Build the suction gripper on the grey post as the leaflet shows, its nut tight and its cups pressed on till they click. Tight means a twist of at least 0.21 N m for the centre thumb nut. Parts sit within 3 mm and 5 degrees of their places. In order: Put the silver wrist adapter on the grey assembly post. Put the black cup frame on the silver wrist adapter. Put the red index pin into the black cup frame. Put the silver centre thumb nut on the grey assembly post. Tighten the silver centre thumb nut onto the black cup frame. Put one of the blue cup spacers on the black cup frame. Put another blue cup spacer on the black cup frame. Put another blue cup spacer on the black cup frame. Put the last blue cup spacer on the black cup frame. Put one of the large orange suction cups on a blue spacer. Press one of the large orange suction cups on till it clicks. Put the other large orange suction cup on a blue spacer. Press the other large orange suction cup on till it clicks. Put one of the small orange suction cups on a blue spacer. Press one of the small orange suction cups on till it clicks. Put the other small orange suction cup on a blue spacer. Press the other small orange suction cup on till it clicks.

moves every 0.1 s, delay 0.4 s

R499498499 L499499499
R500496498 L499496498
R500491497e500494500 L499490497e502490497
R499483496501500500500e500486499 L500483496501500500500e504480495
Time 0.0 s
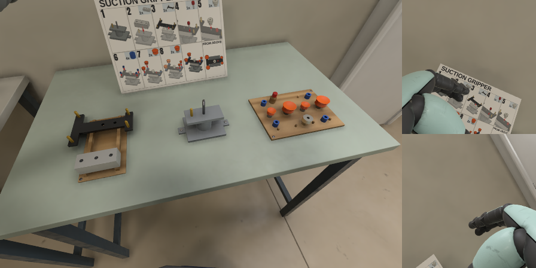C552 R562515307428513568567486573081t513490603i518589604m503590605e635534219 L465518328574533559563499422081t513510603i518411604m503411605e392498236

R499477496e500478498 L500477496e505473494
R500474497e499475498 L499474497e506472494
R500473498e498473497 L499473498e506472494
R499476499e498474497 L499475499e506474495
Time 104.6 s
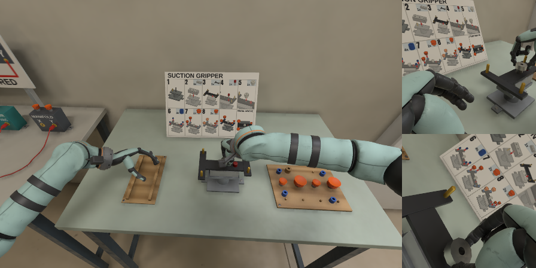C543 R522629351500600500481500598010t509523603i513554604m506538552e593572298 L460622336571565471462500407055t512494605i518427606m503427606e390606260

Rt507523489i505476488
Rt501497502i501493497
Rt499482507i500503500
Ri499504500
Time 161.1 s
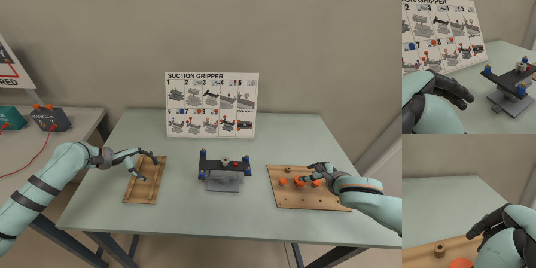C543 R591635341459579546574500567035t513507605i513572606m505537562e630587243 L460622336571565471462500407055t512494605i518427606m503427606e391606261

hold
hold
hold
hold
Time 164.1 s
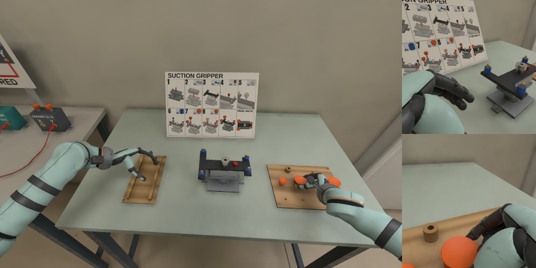C543 R591651345459578548576500565024t513513605i513563606m505537562e624598245 L460622336571565471462500407055t512494605i518427606m503427606e391606261

Ri501487497m500500497
hold
Rm500500497
R500497499
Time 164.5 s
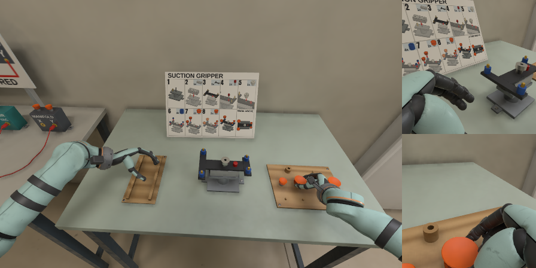C543 R591651345459578548576500565021t513515604i513561605m505537559e624598245 L460622336571565471462500407055t512494605i518427606m503427606e391606261

R500490499
R498481500m500500498
R489474502501498500500
R480468504501496500500
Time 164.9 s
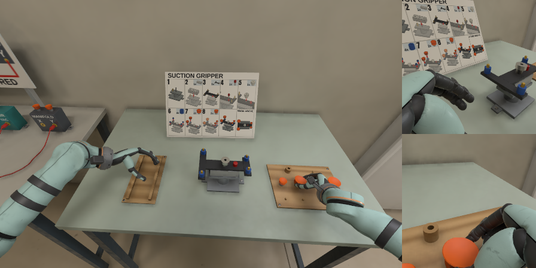C543 R591651345459578548576500565019t513516604i513560605m505537556e624598245 L460622336571565471462500407055t512494605i518427606m503427606e391606261

R471465506500494500500m500501498e502489517
R465464508500493500500e499489522
R461465509500492500500
R459467509500492500500
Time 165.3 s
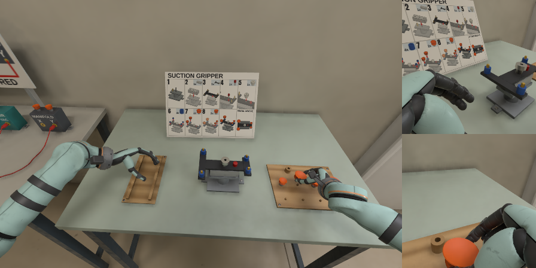C543 R588642346458577547575500567018t513517604i513559605m505537554e625595245 L460622336571565471462500407055t512494605i518427606m503427606e390606261

R456472509500492500500
R454477510500492500500
R452482511500492500500e479504533
R451486511500492501500e476504533
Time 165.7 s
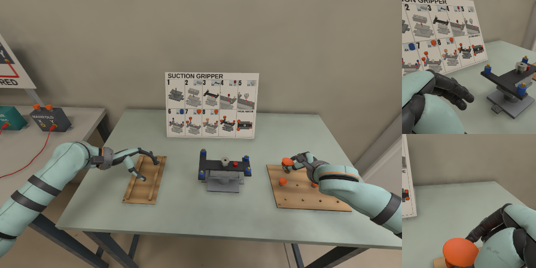C543 R570626350453577542566500575018t513517604i513559605m505538553e624592257 L460623336571565471462500407055t512494605i518427606m503427606e391606261

R450489511500492501500e472506532
R450492510500493500500e469505531
R450493511500493500500
R450494511500492500500
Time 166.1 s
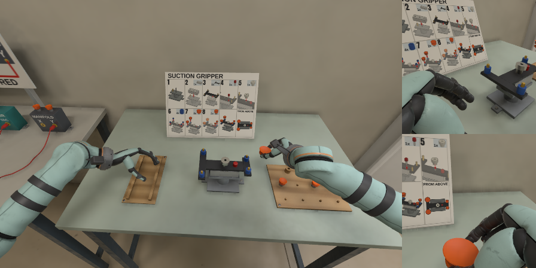C543 R549618355448578536557500582018t513517604i513558605m505538552e614594271 L460623336571565471462500407055t512494605i518427606m503427606e391606261

R450494510500492500500
R450494511500493501500e464498524
R453498511501493501500e465496521
R459502509501494500500e469497516
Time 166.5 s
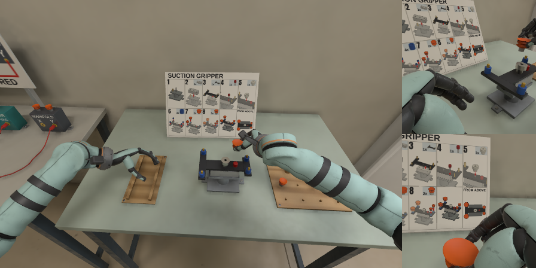C543 R526616359444578529547500588018t513517604i513558605m505538552e600596283 L460622336571565471462500407055t512494605i518427606m503427606e391606261

R475509504
R491514500500499501500
R500509499
R503502499
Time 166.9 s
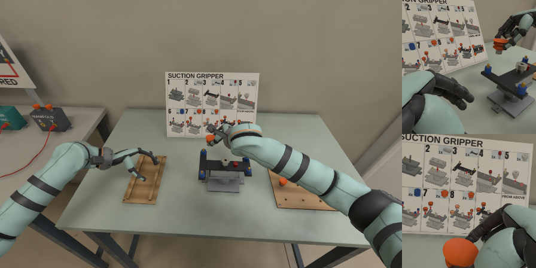C543 R505616364442578523537500593018t513517604i513558605m505538552e585595292 L460623336571565471462500407055t512494605i518427606m503427606e391606261

hold
R501499499
hold
hold
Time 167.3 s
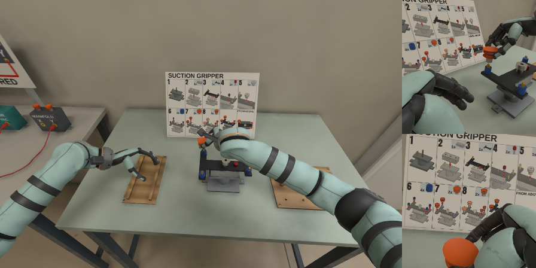C543 R503620364441578522536501593018t513517604i513558605m505538552e582596292 L460622336571565471462500407055t512494605i518427606m503427606e391606261

hold
R502499499
hold
hold
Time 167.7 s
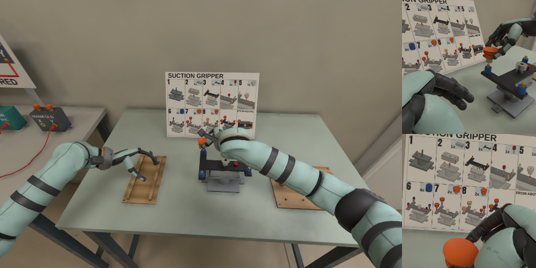C543 R503620364441578523536501593018t513517604i513558605m505538552e583597292 L460623336571565471462500407055t512494605i518427606m503427606e391606261

hold
R502499499t500510498
R502500499499500501500
R501501499
R501502499
R501502499
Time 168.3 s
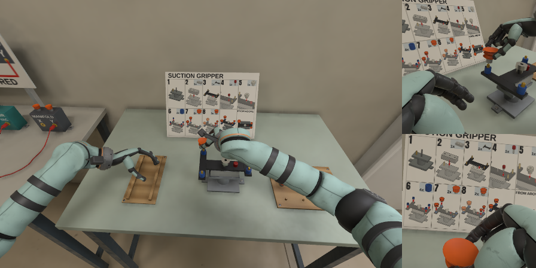C543 R503620364441578523536501593018t513517604i513558605m505538552e583597292 L460623336571565471462500407055t512494605i518427606m503427606e391606261

R501503499
R501503499
R501503499
R501503499
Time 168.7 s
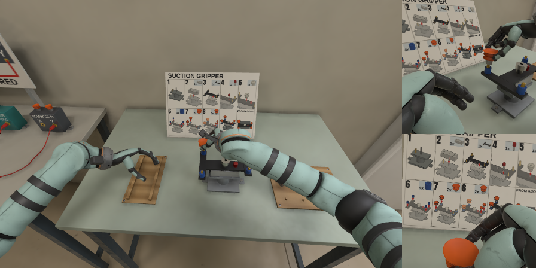C543 R503622364440577522536502593018t512518604i513558605m505538552e583597291 L460622336571565471462500407055t512494605i518427606m503427606e391606261

hold
hold
hold
hold
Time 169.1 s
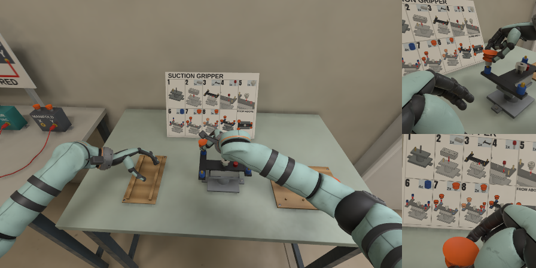C543 R503623365440577522536502593018t513517604i513558605m505538552e583598291 L460622336571565471462500407055t512494605i518427606m503427606e391606261

hold
R501498498
hold
hold
